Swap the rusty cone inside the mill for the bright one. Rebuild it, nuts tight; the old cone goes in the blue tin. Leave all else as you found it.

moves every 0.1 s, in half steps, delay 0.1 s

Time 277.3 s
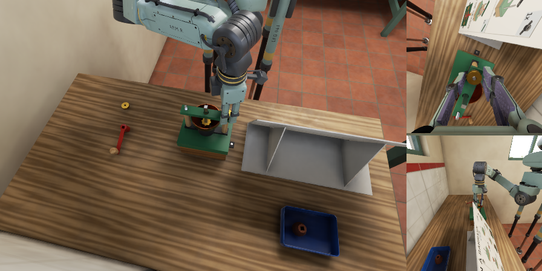C563 R511627337500600500536500407037e446588396

R500500500500394500500e501498502
R500500500500392500500e501500502
R500500500498394501500e499506498
R500500500500396500500e499498503
R500500500500394500500e500500500
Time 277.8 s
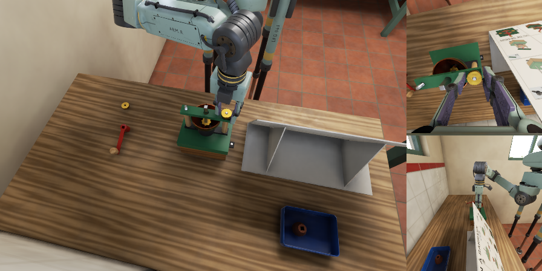C563 R511627337500600499598500480037e446588396

R500500500500392500500e500500500
R500500500500394500500e500490506
R500500500500392500500e501498502
R500500500500392500500e499500503
R500500500500392500500e500500500
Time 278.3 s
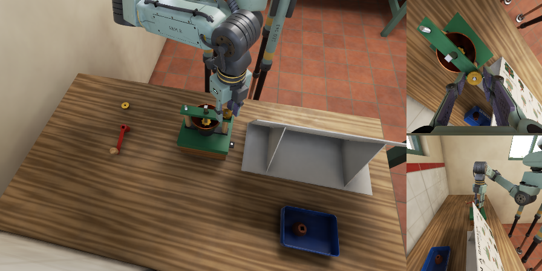C563 R511627337500600500568500573037e446588397

R500500500498396501500e499504498
R500500500498392501500e500500500
R500500500500394500500e499504498
R500500500500396500500e500500500
R500500500500396500500e502498499
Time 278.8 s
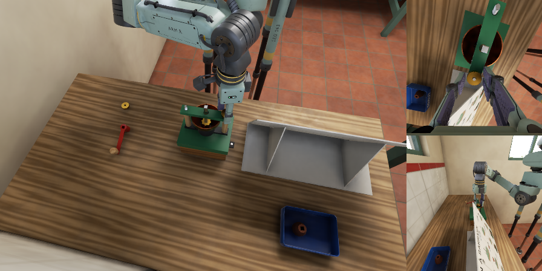C563 R511627337501600500474501597037e446588397

R500500500500392500500e501502497
R500500500500392500500e500500500
R500500500500392500500e501494502
R500500500500394500500e502496499
R500500500500394500500e503492501
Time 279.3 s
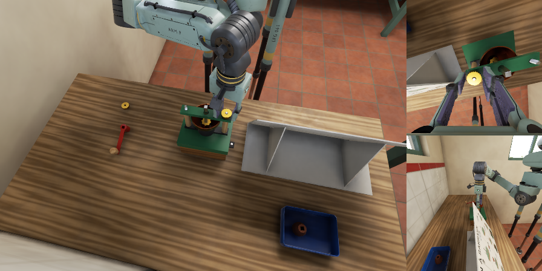C563 R511627337501600501404500529037e446588396

R500500500500392500500e500508494
R500500500500394500500e495532483
R500502500500416500500
R500500500500460500500
hold
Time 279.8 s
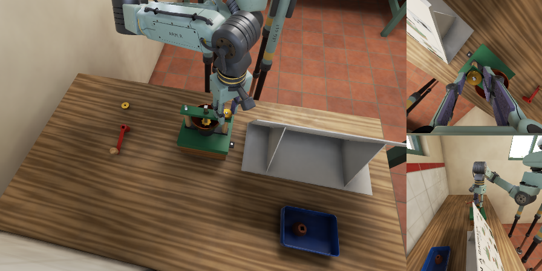C563 R511627337500600501416501445037e446593393

hold
R500500500500500500482
hold
hold
hold
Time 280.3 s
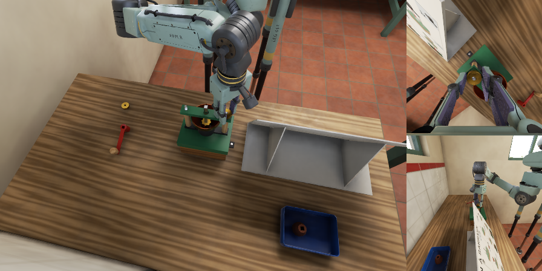C563 R511627337500600501417501444028e446593393

hold
hold
R500500500500522500500e501484508
R500500500500562500500
R500500500500588500500e507456523
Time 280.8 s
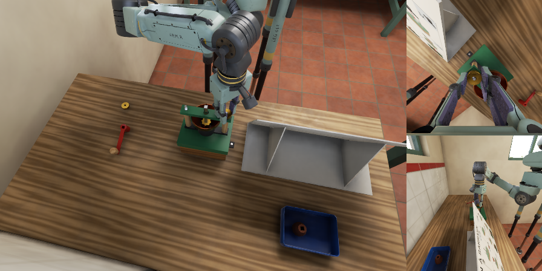C563 R511627337500600501410501456028e446590395

R500500500500594500500e510450528
R500500500500596500500
R500500500500598500500e511454526
R499500498500596500500e505476513
R499500498500596500500e501496502
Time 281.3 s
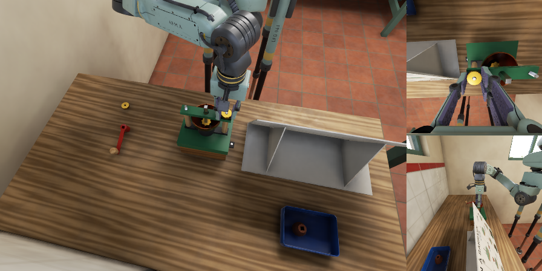C563 R511627337501600500410501544028e448579401

R500500500500594500500e501498502
R500500500500598500500e499504498
R500500500500596500500e500500500
R500500500500596500500e500500500
R500500500500586500500
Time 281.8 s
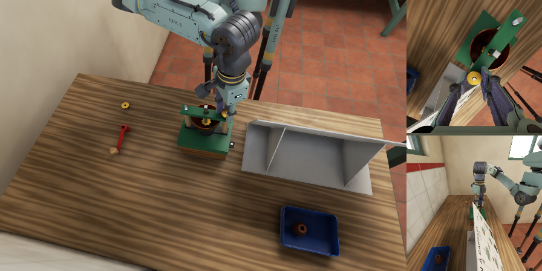C563 R511627337501600499488501599028e448579401

R500500500500566500500e497506499
R500500500500552500500e496512495
R500500500500546500500
R500500500500546500500e501496502
R500500500500546500500e496510495
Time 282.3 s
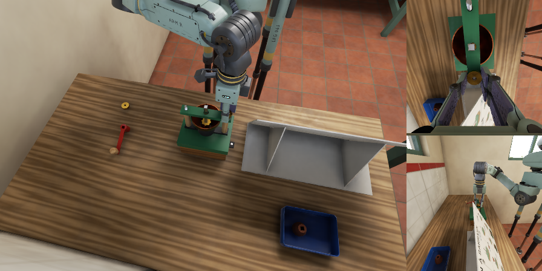C563 R511627337500600499536501593028e448579401

R500500500500546500500
R500500500500546500500
R500500500500546500500e496508500
R500500500500546500500
R500500500500540500500
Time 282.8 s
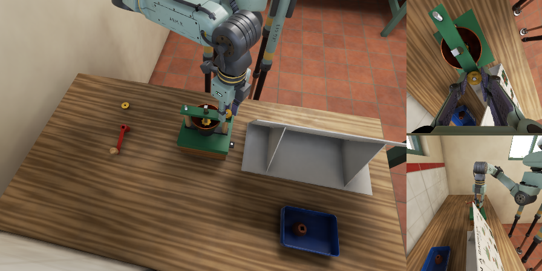C563 R511627337500600499571501570028e448580401

R500500500500528500500
R500500500500520500500
R500500500500518500500
R500500500500518500500
R500500500500516500500e497506499
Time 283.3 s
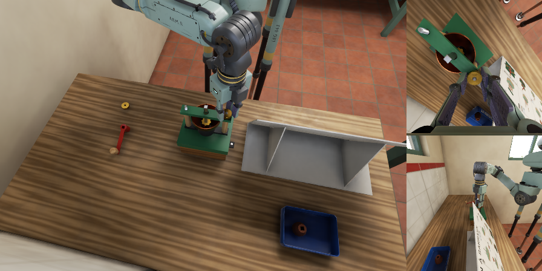C563 R511627337500600499585500552028e449578402

R500500500500516500500e493516494
R502500499500516500500e495514493
R502500499500518500500
R501500497500518500500
R499500498497518499500
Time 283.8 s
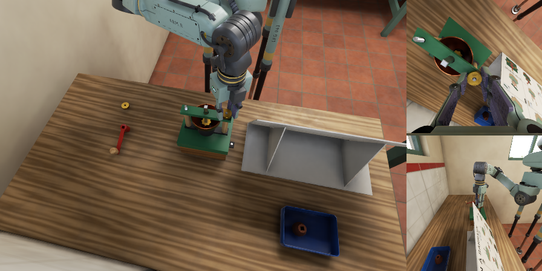C563 R511627337500600500592500540028e448580401

R499500498497518499500
R500500500500498500500
hold
hold
hold
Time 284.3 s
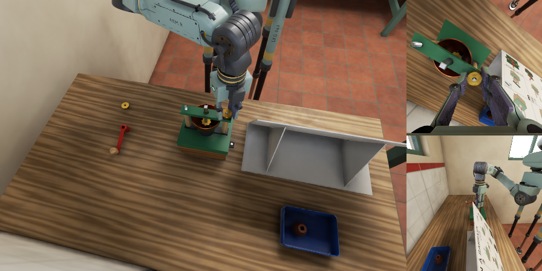C563 R511627337500600499593500536028e448580401

hold
R500500500500498500517
hold
hold
hold
hold
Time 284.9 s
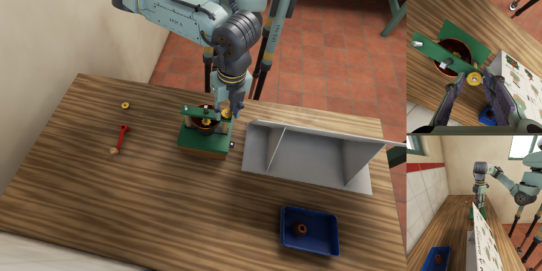C563 R511627337500600499593500536045e448580401

hold
R500486500
R498470501500498500500
R491454504500488500500
R480446508500476500500e499494513
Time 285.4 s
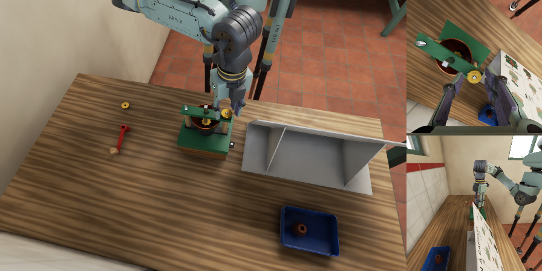C563 R510623337500600499592500538045e448579401

R459458517500468500500
R441476525501466502500
R426492531501464502500e478524557
R421502535502464499500e482512577
R418510536502464499500e489504587
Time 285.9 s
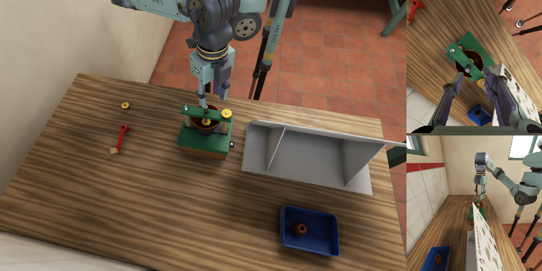C563 R496615343500600499576500565045e444583415

R414518538501464502500e494504589
R414524538501464502500e497508586
R412528539501464502500e502508584
R411530537501464502500e501518575
R411534537501464502500e505518574
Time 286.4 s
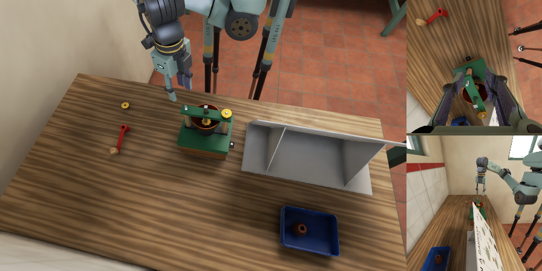C563 R472621354500600500550500587045e443587437

R412538539500464500500e512508571
R414540538500464500500e513510562
R415540535499464503500e507524547
R417544535499464503500e510516546
R418548536501464502500e509520542
